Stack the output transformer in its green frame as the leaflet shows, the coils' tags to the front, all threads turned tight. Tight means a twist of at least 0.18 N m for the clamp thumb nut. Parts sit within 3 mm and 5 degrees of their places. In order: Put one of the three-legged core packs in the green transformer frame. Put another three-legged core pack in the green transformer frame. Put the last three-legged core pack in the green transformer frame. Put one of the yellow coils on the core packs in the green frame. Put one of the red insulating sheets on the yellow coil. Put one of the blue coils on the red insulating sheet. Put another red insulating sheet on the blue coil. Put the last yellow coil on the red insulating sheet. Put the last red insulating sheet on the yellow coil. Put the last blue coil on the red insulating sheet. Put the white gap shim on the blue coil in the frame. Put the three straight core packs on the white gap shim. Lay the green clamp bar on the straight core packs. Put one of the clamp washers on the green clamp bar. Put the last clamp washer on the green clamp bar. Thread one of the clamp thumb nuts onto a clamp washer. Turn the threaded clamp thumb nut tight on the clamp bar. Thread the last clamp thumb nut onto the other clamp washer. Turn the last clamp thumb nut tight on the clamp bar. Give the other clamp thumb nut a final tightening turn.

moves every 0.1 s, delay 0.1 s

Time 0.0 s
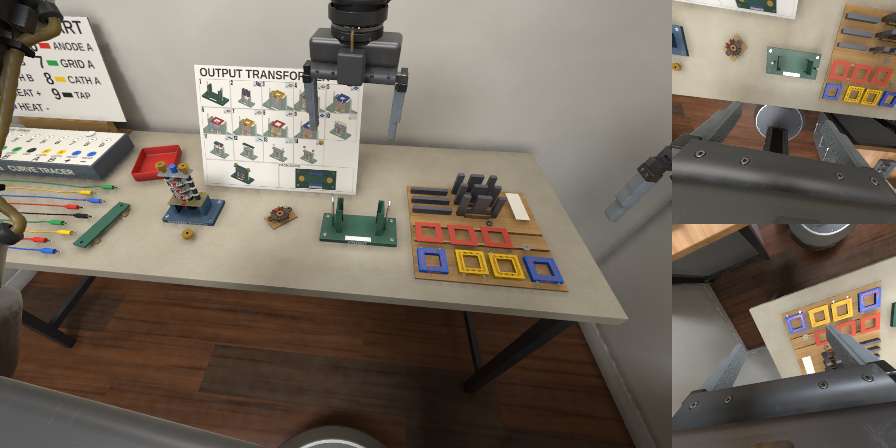C548 R610577320500600500402500520110e629498261 L503561354500600500598500480110e451490318

hold
R500498500 L500498500
R500494500e500494500 L500494500e500494500
R500488500e500488500 L500488500e500488500
R500481500e500481500 L500481500e499481501
R499476499e500477500 L499476499e500477500
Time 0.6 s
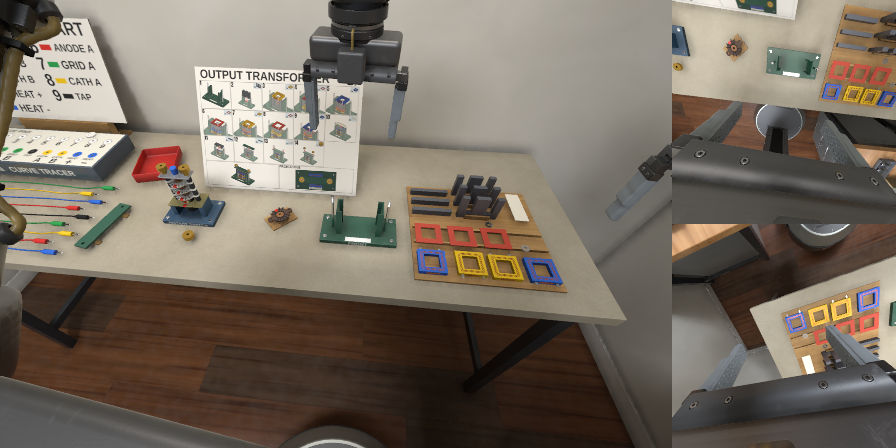C548 R610577320500600500402500520110e629497261 L503561354500600500598500480110e451488318

R499471499e499473499 L500471499e501474498
R500471500e499474499 L500472500e501474498
R500472500e499474499 L500473500e501474498
R500476500e500476500 L500475500e500476499
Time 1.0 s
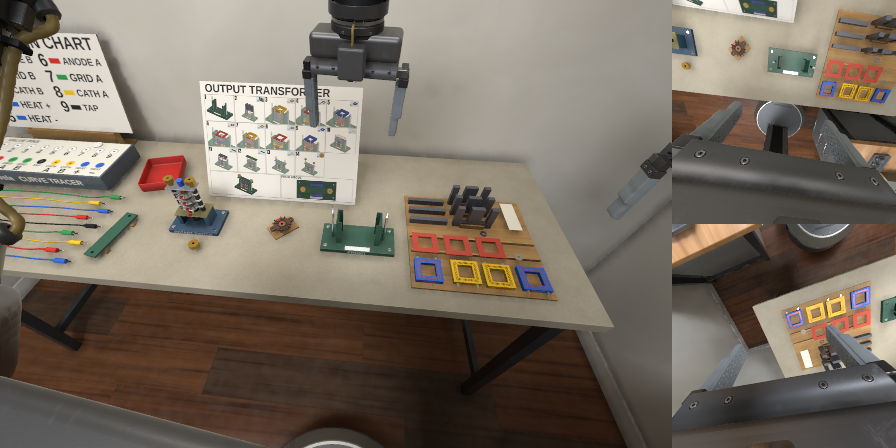C548 R611575320500600500402500520110e629496261 L503560354500600500598500480110e451488317

R500476500e500476500 L500476500e500476500
R500476500e500476500 L500476500e500476500
R500476500e500476500 L499476500e500476500
R500477500e500477500 L499477500e499477501
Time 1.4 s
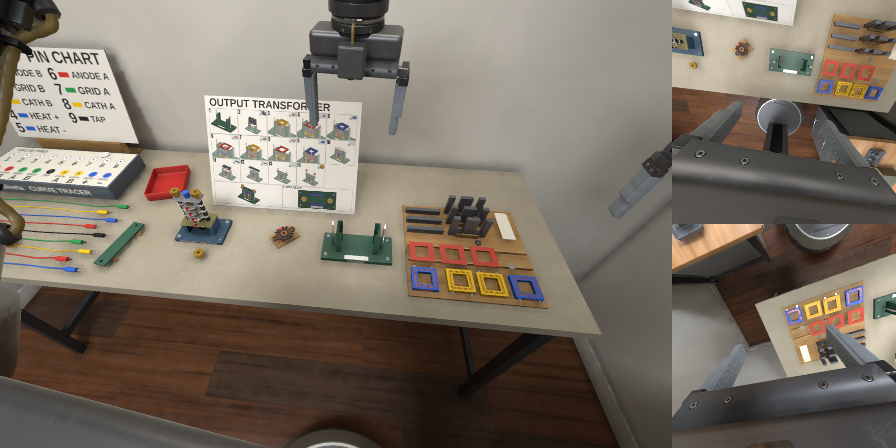C548 R611575319500600500402500520110e629496261 L503559354500600500598500480110e451488317

R500477500e500477500 L500477500e499477501
R499477500e500477500 L500478500e500477501
R499476500e500476500 L500476500e500476499
R500476500e500476500 L500476500e500476500
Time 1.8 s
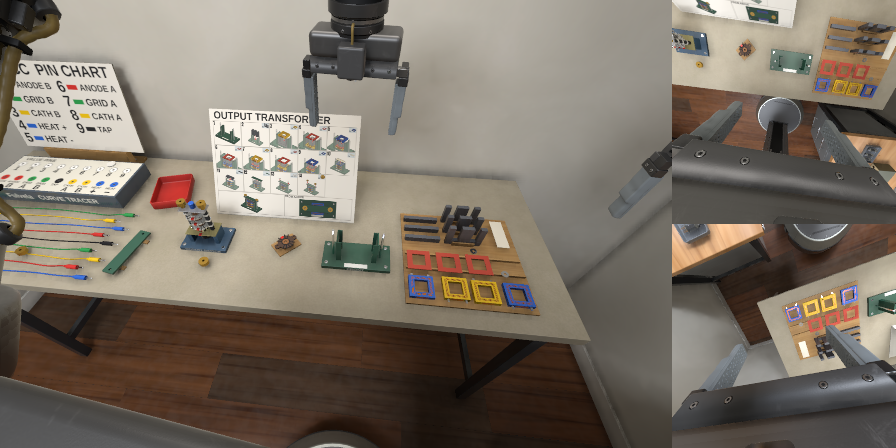C548 R610575320500600500402500520110e629496261 L503560354500600500598500480110e451488317

R500476500e500476500 L500475499e500476500
R500476500e500476500 L500476499e500476500
R500477500e500477500 L500477500e499476500
R500479499e501478500 L499479500e499478501
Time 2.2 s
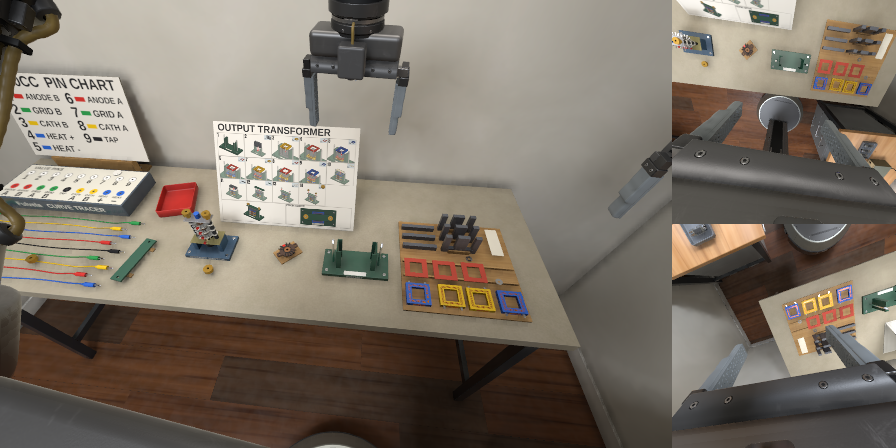C548 R610575320500600500402500520110e629496261 L503559354500600500598500480110e451488317

R500483499e502480501 L499483500e498480503
R500488500e502486501 L500489500e498486503
L500495500
hold
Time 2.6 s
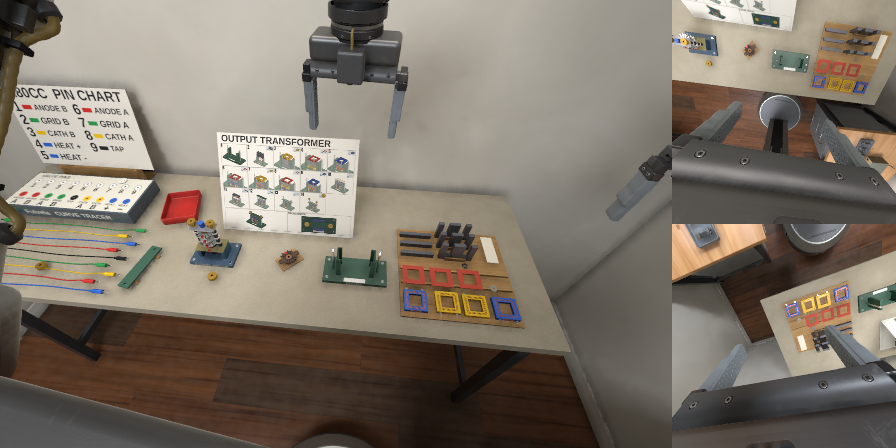C548 R611577320500600500402500520110e629498261 L503562354500600500598500480110e451490319

hold
L500498500
hold
R499499499
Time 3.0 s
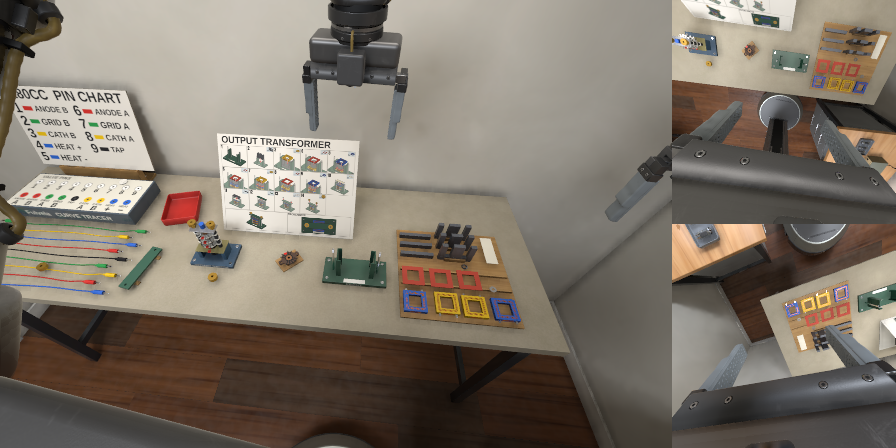C548 R611577320500600500402500520110e629498261 L503561354500600500598500480110e451490318

B505500502
B516500507
B532500513
B545501518
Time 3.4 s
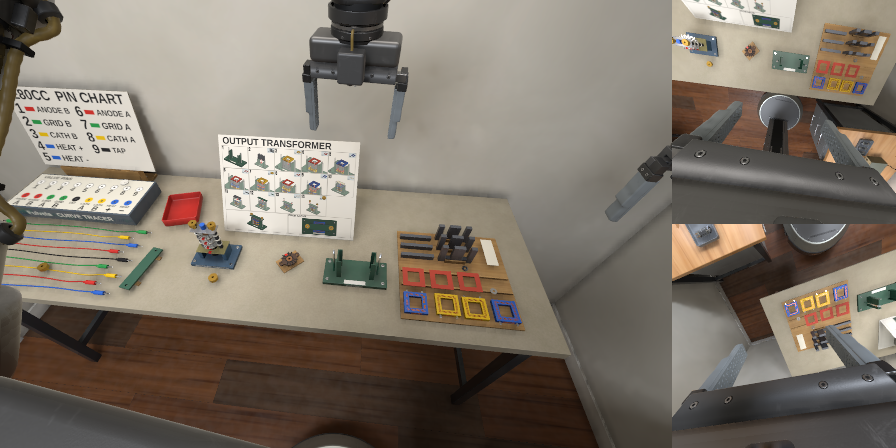C548 R610576320500600501402500520110e630498266 L503560354500600501598500480110e451490322

B553501522
R500503508 B555501523
B552501520
B542501517
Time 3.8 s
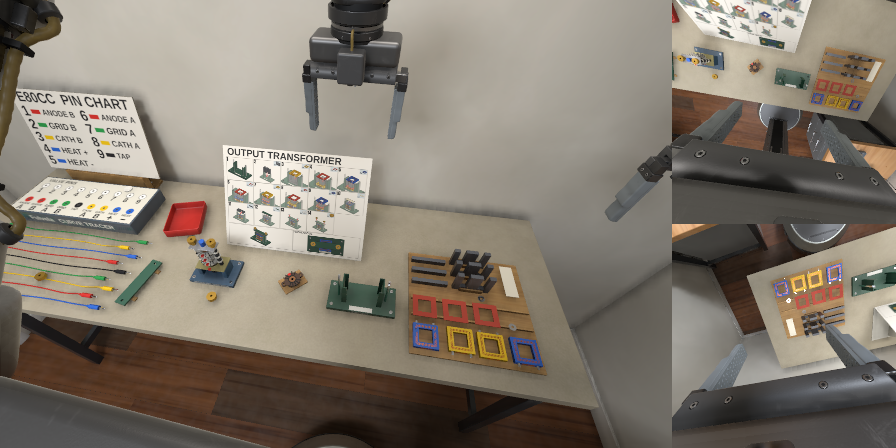C548 R610577319500600500402500520110e629498263 L503562354500600500598500480110e450489319

B527500511
B512500505
hold
R500497494
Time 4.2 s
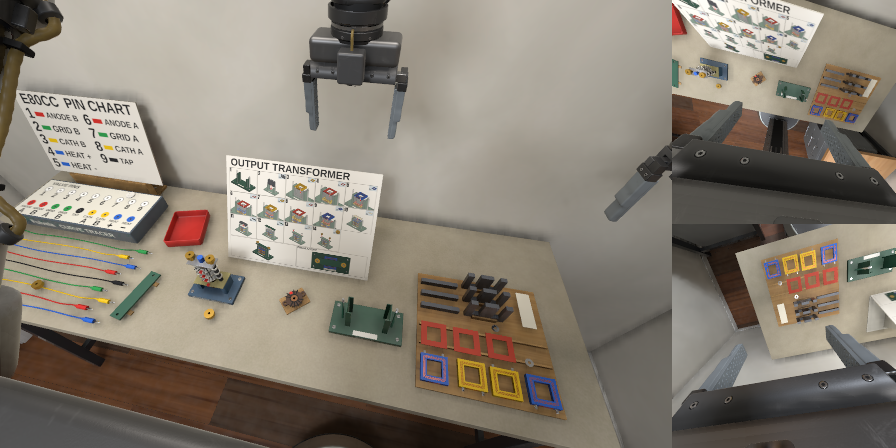C548 R610577319500600499402500520110e629498260 L503562354500600499598500480110e451489317

hold
hold
hold
hold
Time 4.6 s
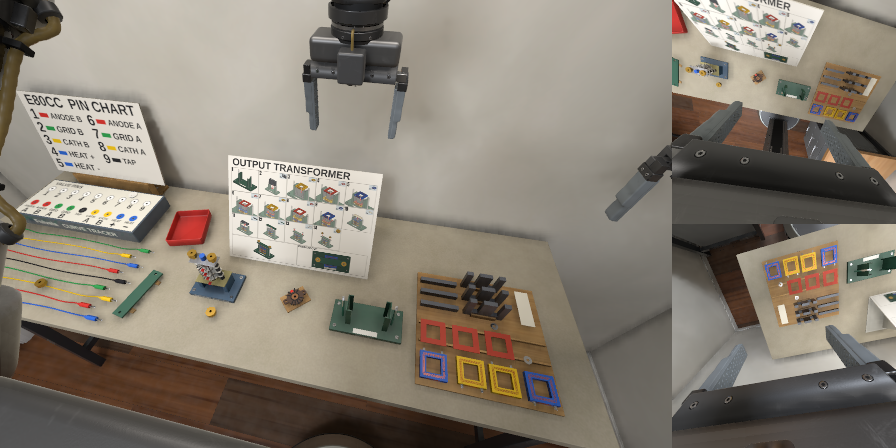C548 R611577320500600500402500520110e629498261 L503561354500600500598500480110e451490318

hold
hold
hold
hold
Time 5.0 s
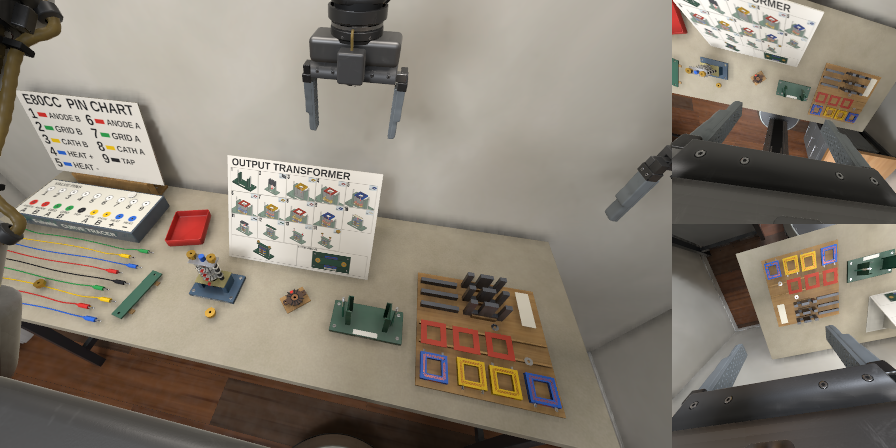C548 R611577320500600500402500520110e629498261 L503561354500600500598500480110e451490318

hold
hold
R502500499
R505499497501500501500
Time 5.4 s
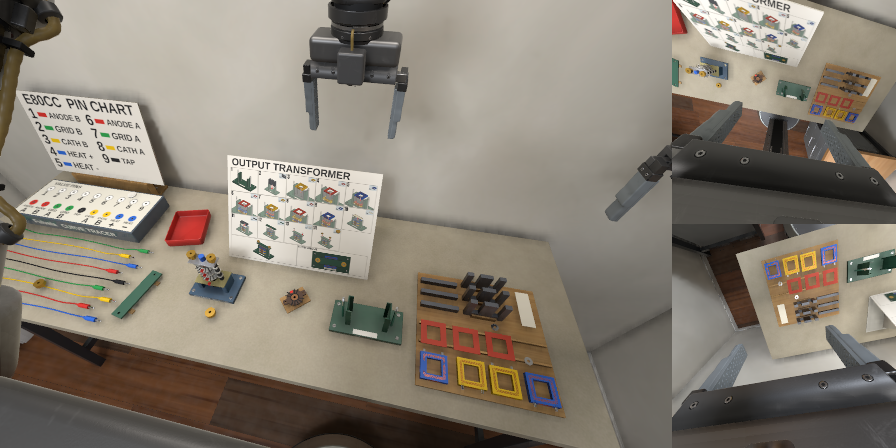C548 R611577320500600500402500520110e629498261 L503561354500600500598500480110e451489318

R510500495502500501500
R514500493503500502500e510502484
R518502491503500502500e511502480
R521502489504500503500e514504476
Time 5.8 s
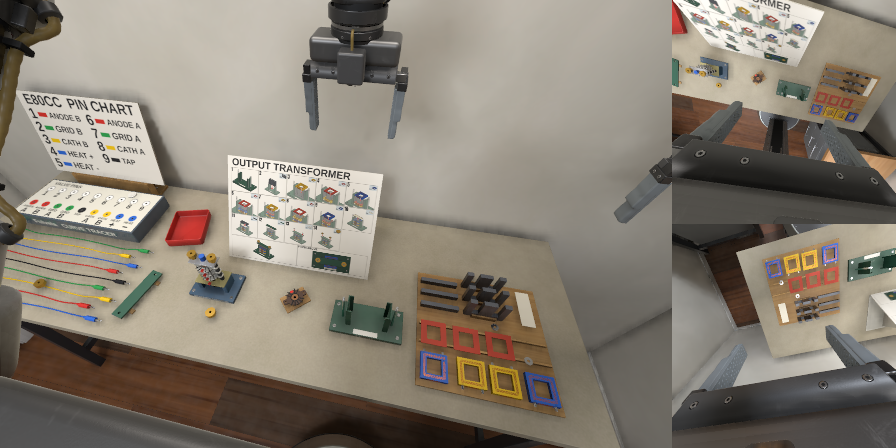C548 R615577318498600503402498520110e633499255 L503561354500600500598500480110e451490318

R523504487504500503500e516507472
R525505485505500504500e518509468
R526509483506500505500e520514465
R525512482507499506500e522518461
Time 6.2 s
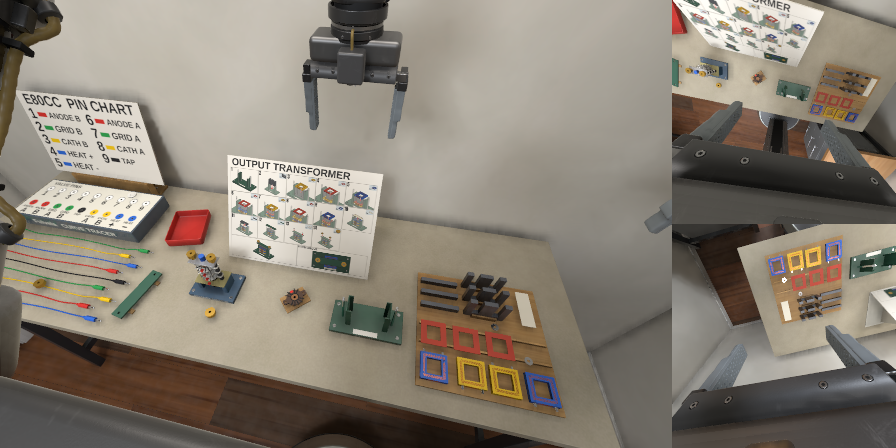C548 R624579313494599509402492520110e640503244 L503561354500600500598500480110e451489318

R523517481508498507500e522523459
R519520480509497508500e521528458
R515525481510496509500e521535457
R508528483511496510500e520541459
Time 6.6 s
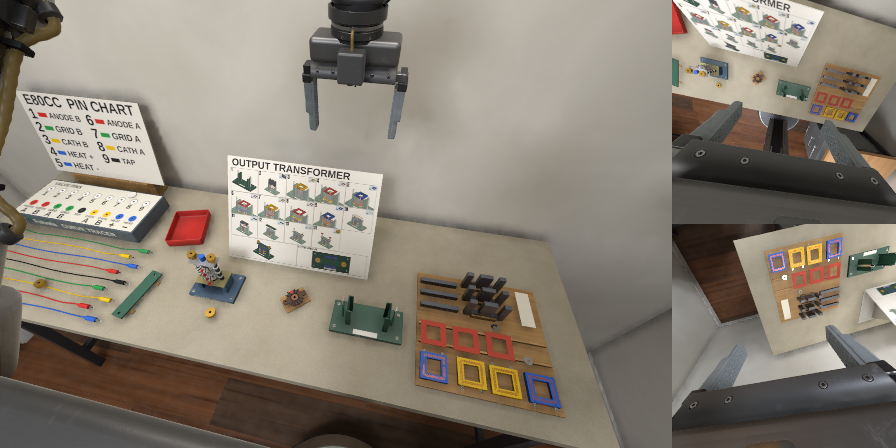C548 R632585305483597519403480516110e648513228 L503561354500600500598500480110e451490318

R500533486512495511500e518547461
R492535490513492511500e516553464
R485535492515485509500e512555470
R481531495517480507500e508553476
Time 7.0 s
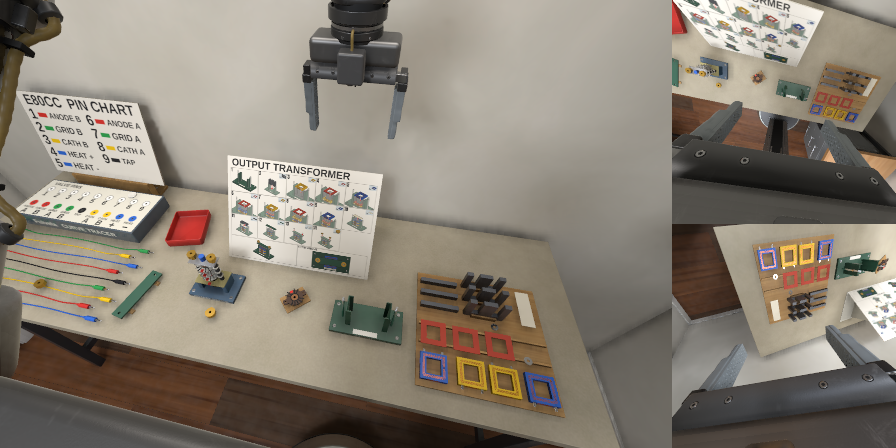C548 R632598301468589532406465503110e654533214 L503561354500600500598500480110e451490318

R482531497516479504500
R486533499513481502500
R487537502512482500500
R484538506512481499500e500543506
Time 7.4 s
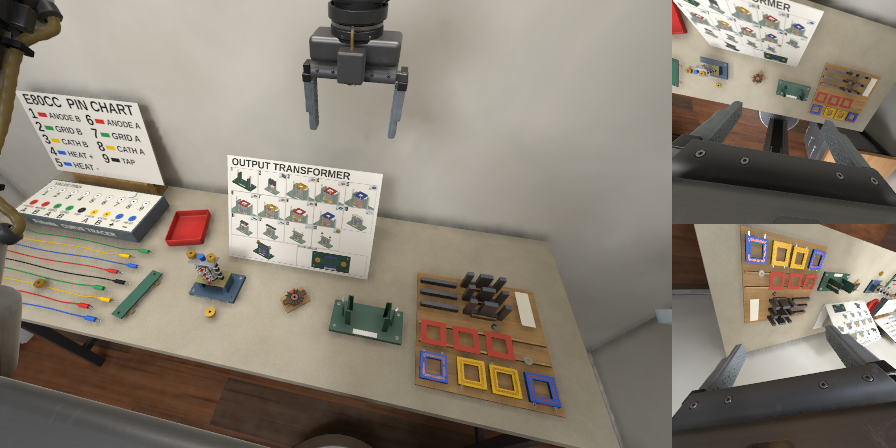C548 R625610300453580539412463471110e655551210 L503561354500600500598500480110e451489318

R476538510512479499500e499546514
R468535515513476499500e498545524
R462534517513474498500e496539529
R457531519514472497500e495534536
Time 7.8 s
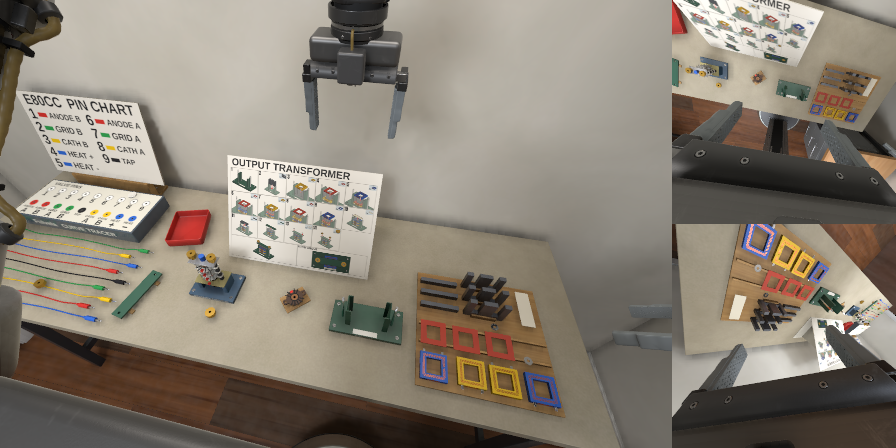C548 R616625304443574536425471441110e655568218 L503561354500600500598500480110e451490318

R454527521515471495500e493530540
R453523521515470494500e492523545
R452520521515468493500e490516550
R454516520516467492500e489509553
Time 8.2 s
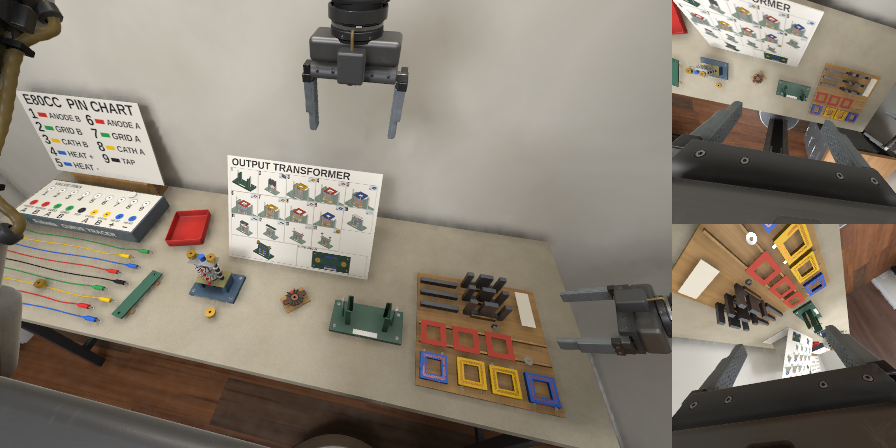C548 R598635312435571526453490412110e652578235 L503561354500600500598500480110e451489318

R457513519516466491500e487502553
R461511517516466490500e486496553
R466509516516466488500e485488554
R474507515515466487500e484483550
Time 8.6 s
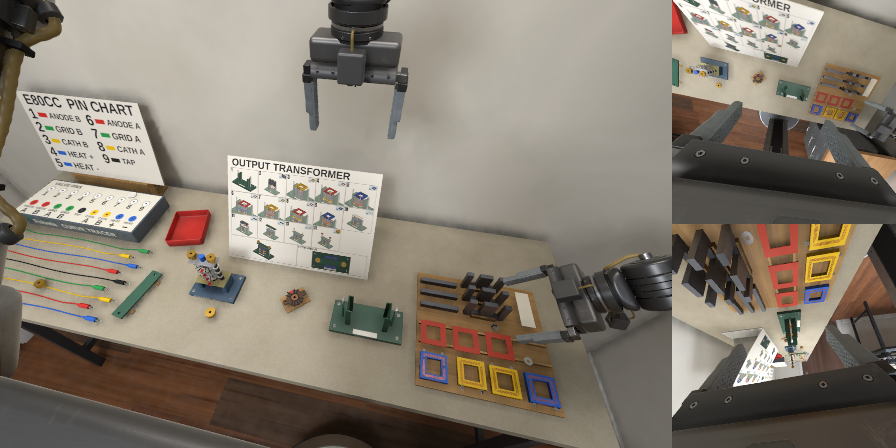C548 R582641319435575512497513401110e646577255 L503561354500600500598500480110e451490318

R480505514514467486500e482478550
R487503513513468486500e482474545
R494501513512469485500e481471541
R501499513512470485500e482468536
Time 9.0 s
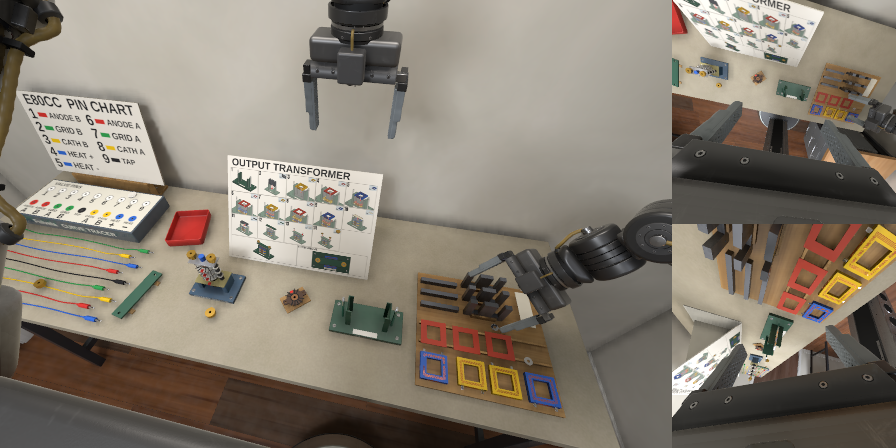C548 R575642324447585501542527414110e640567273 L503561354500600500598500480110e451490318

R506496514511472484500e481466533
R511495513509474484500e481465528
R515492514508476484500e481465525
R518491513507478485500e482466520
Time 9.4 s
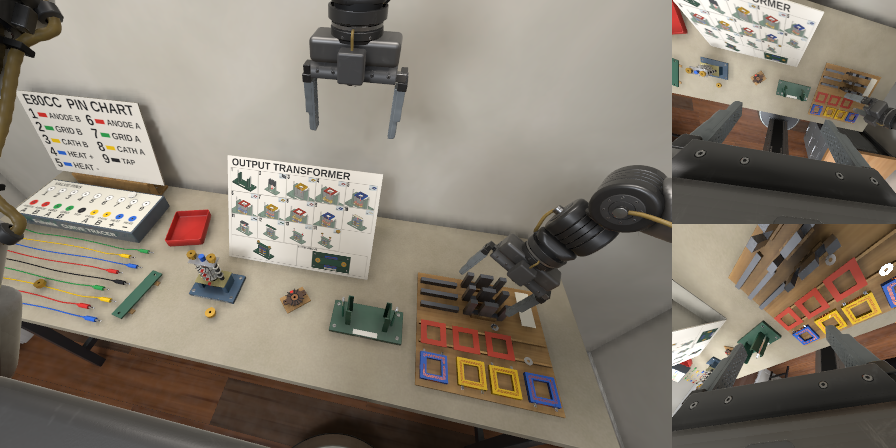C548 R578641330466594497576525440110e633554285 L503561354500600500598500480110e451490318

R519489513506480486500e483468517
R519489512505483487500e484472514
R519488511504485488500e486475511
R518488510503487489500e487477509
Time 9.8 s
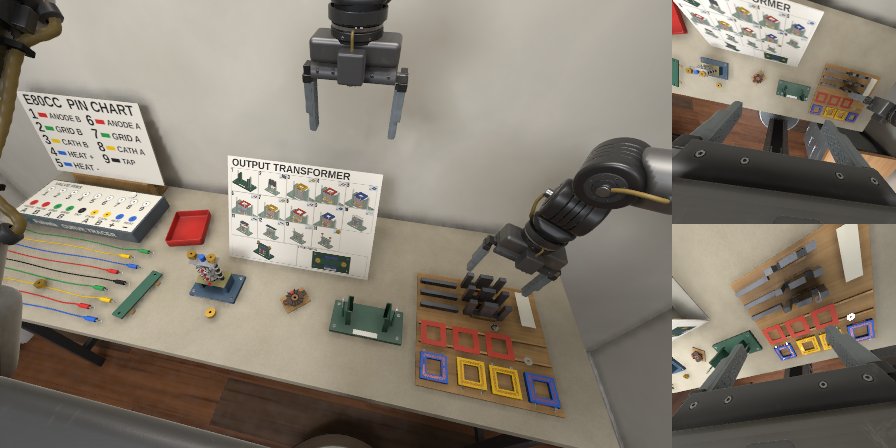C548 R585637335485599498592513463110e627543290 L503561354500600500598500480110e451490318

R516488509502489490500e489479507
R513490507502492492500e490484506
R511492505501494494500e493489504
R508495504501496496500e495490502
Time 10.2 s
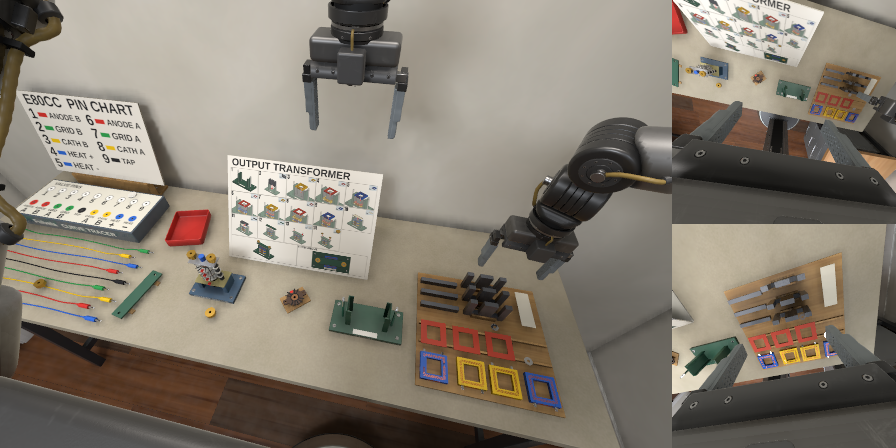C548 R591633338497600500597503477110e623537292 L503561354500600500598500480110e451490318

R504497502e497494501
R501499501500499499500e500499500
Re499501501
R500500500
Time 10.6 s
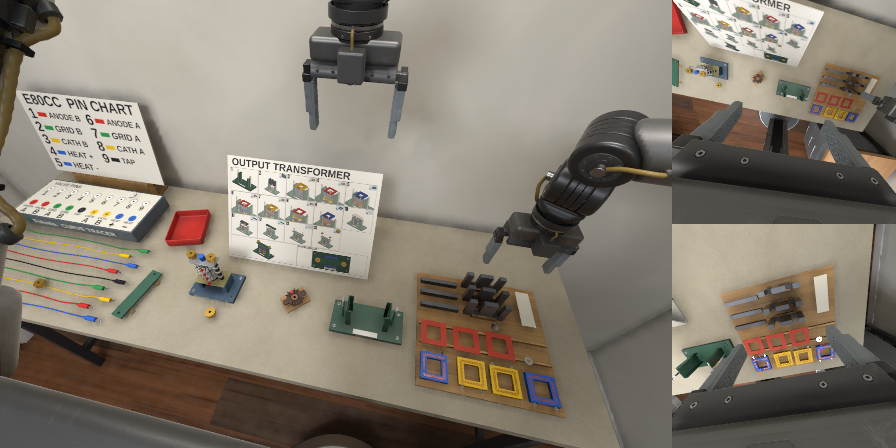C548 R593632339500600500598500479110e622535293 L503561354500600500598500480110e451490318

hold
hold
hold
R500512500500500500460 L491500502500498500500e492496499
R500525501500500500460 L480500504500495500500e482493498
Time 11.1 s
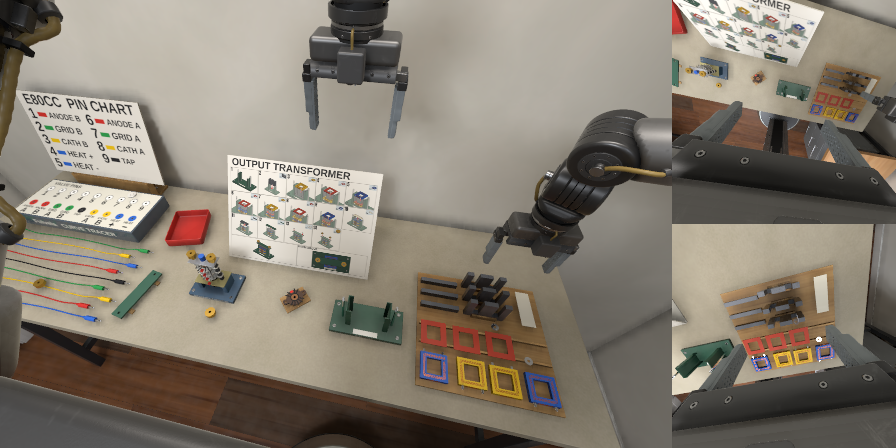C548 R593632339500600500598500479110e622536293 L503561354500600500598500480110e450489318

R500539502500500500460 L464500507500492500500e469493500
R500543505501500500460 L454500509500490500500e461497502
R500547505501500500460 L447500511500488500500e457499502
R501546505501500500470 L448500511500488500500e459500501
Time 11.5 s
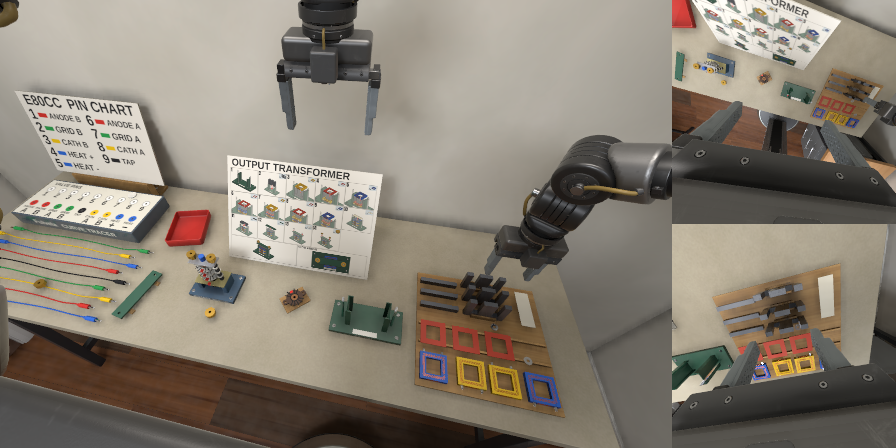C548 R593647340500600500598500479060e620546296 L489561357500600500600500491110e436488318

R501541503 L459500508500490500500e469497497
R501534502 L470499506500493500500e480495494
R501521501 L485499502e491495494
R501509500 L494499500
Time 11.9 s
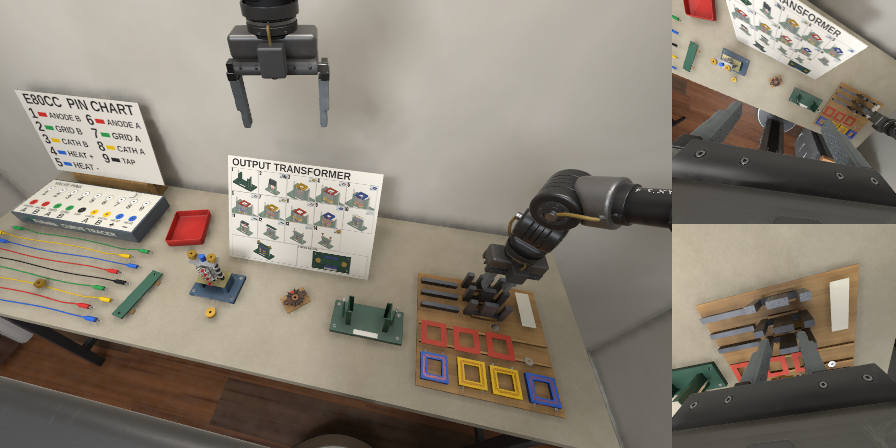C548 R593661341500600500598500479038e618556298 L475561360500600500600500503110e427486317

hold
hold
L500500500500499500500
hold
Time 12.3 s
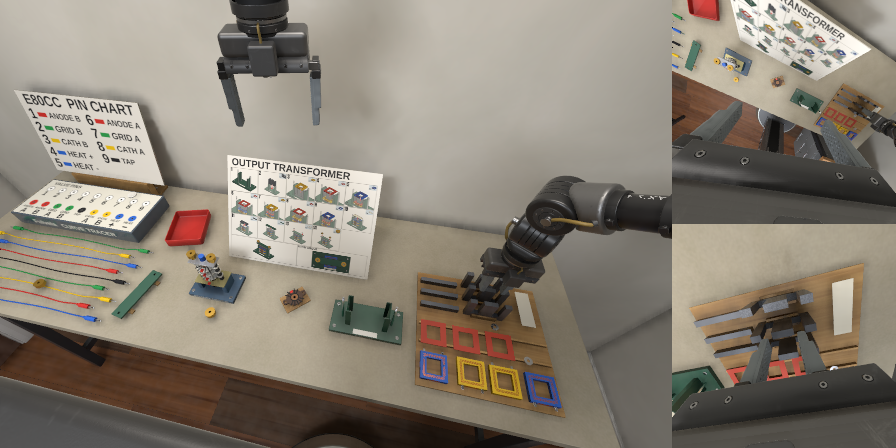C548 R593662341500600500598500479038e618556298 L474561360500600500600500503110e427486317

L500500500
R500502500
R499505500
R499512499499500500500
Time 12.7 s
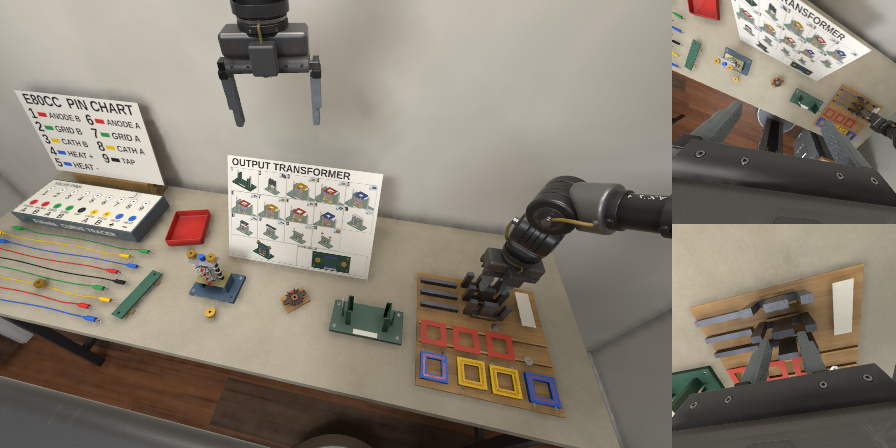C548 R593663341500600501598500479038e618556298 L474561360500600500600500504110e427486317

R500521500
R500522500
R500514500
hold
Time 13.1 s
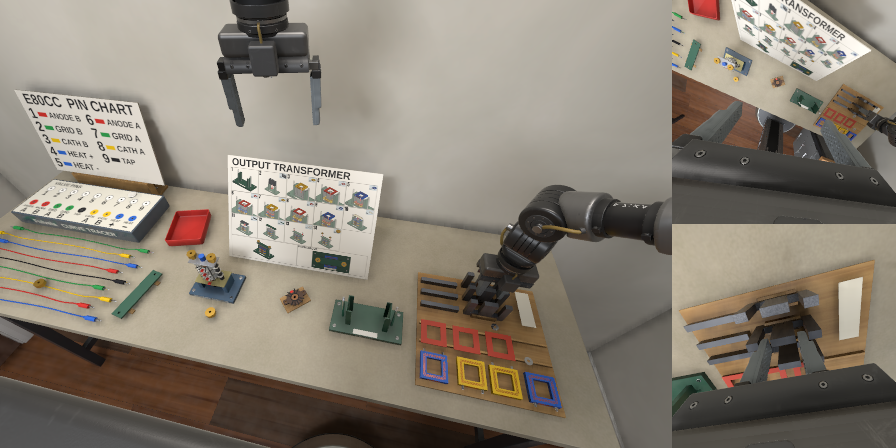C548 R593670341500600499598500479038e616561299 L474561360500600500600500504110e427486317

hold
R500499499501500500482
hold
R500500500500500500500
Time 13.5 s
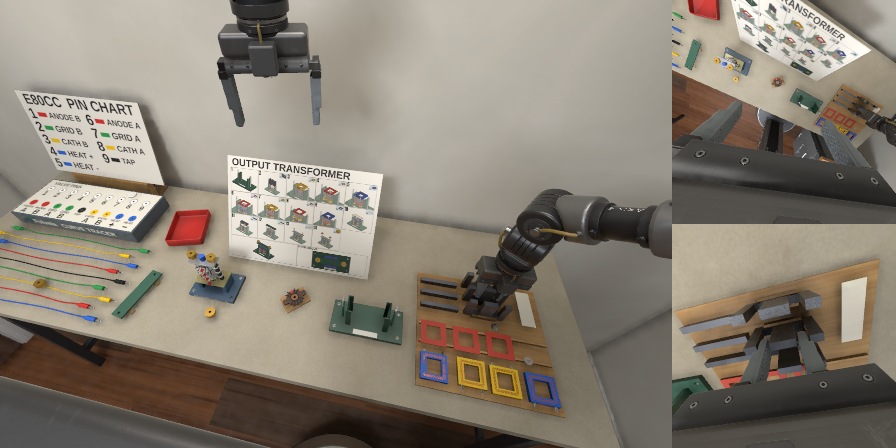C548 R593670341500600500598500479032e616561299 L474561360500600500600500504110e427486317

hold
hold
hold
R498486500
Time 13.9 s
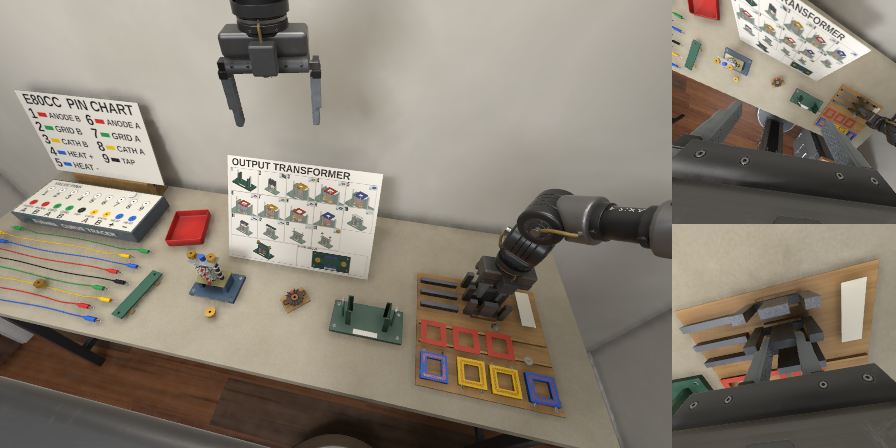C548 R593670341500600500598500479032e616561299 L474561360500600500600500504110e427486317

R495472500
R481458498
R465453494
R449452492
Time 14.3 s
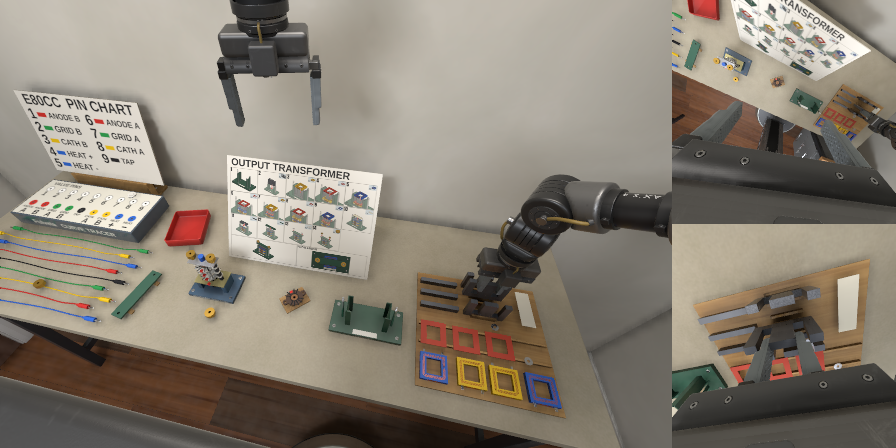C548 R587658340500600500598500479032e616553299 L474561360500600500600500504110e426486316

R441455491e477470514
R438463491
R437468491
R437475491
